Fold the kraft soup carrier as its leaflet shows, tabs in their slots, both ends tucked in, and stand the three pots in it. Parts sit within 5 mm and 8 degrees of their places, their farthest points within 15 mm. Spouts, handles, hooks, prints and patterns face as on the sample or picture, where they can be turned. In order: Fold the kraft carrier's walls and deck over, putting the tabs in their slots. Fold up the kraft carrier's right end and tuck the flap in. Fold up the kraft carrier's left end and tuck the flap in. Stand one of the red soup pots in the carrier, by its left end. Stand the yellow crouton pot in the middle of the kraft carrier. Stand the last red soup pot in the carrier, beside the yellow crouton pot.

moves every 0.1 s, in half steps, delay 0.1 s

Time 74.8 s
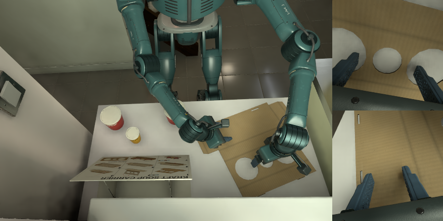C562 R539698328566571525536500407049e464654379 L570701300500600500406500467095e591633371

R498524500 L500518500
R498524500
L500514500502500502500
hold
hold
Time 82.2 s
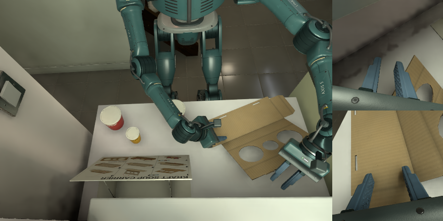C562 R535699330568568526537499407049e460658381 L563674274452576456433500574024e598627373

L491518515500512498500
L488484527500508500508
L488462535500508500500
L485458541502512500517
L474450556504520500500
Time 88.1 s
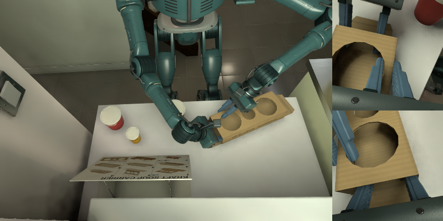C562 R534699330568568527537499407049e460658380 L534694344440576476463500593016e626633399

L505514486
L503516492
L500524496
L500530496
L502532496
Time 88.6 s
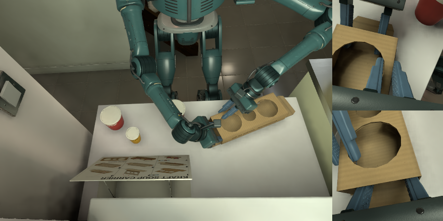C562 R535699330568568526537499407049e460657380 L534694344440576476464500593016e626634399

hold
hold
L502514498498504494500
L502498500498508494500
L500494504
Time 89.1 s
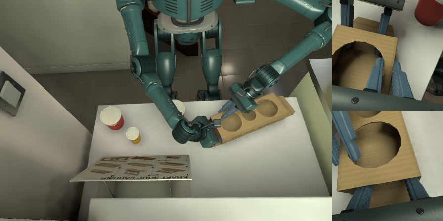C562 R535699329568568526537499407049e460657380 L534694344439575475464501593016e627634400

L498494506
L496500506
L498504506
L498510504
L498516504
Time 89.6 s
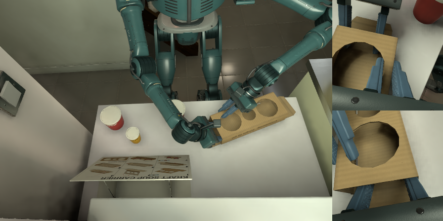C562 R535699330568568527537500407048e460658380 L534693345440576476465502594016e627633399

hold
L498514504
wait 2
L500514498
L502514494
L503512488
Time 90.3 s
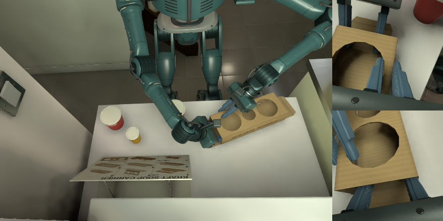C562 R534699330568568527537500407049e460658381 L534694345440576476465502594016e627634400

L505512484
L505512480
L507514480498502496500
L505516486
L500520494
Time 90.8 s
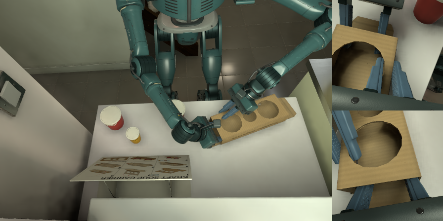C562 R534699329568568526536499407049e460657380 L535694343439576478467500594016e626634399

L500528496e496500494
L500534496
L500536496
hold
hold
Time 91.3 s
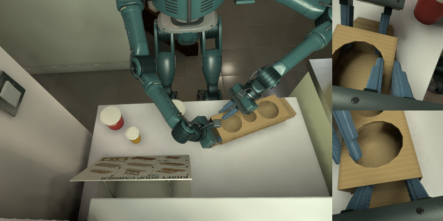C562 R534699330568568526536499407049e460657380 L535694343438575477466501594016e627633399

L502516498501506492500
L502498500501508492500
L500494504
L495494508
L495500508
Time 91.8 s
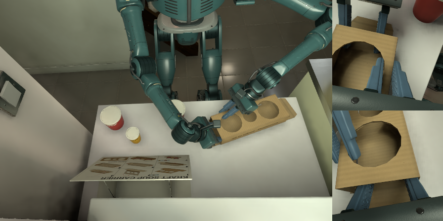C562 R534699329568568527537500407049e460658380 L535693344439576479468501595015e627633399

L496504506
L498510504
L498516504
hold
L498514504
